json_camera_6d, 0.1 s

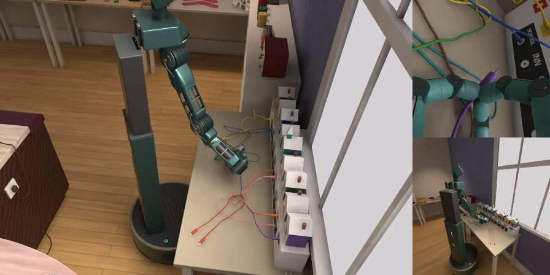R 195 80 1788, 45 -26 85, 88 -6 -48, 1, tips 0 -10 137, 5 3 134, -10 6 137. Base. Camera 1309, 2 -74 -67
{"arm": {"position": [0.195, 0.080, 1.788], "rotation": [-0.179, -0.963, -0.202, 0.876, -0.063, -0.478], "gripper": 0.001, "thumb": [0.000, -0.010, 0.137], "index": [0.005, 0.003, 0.134], "middle": [-0.010, 0.006, 0.137]}, "base": [0.000, 0.000, 0.000]}

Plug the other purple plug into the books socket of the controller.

{"arm": {"position": [0.196, 0.079, 1.788], "rotation": [-0.175, -0.981, -0.086, 0.821, -0.097, -0.563], "gripper": 0.000, "thumb": [0.000, -0.002, 0.131], "index": [-0.002, -0.001, 0.129], "middle": [0.000, 0.000, 0.129]}, "base": [0.000, 0.000, 0.000]}
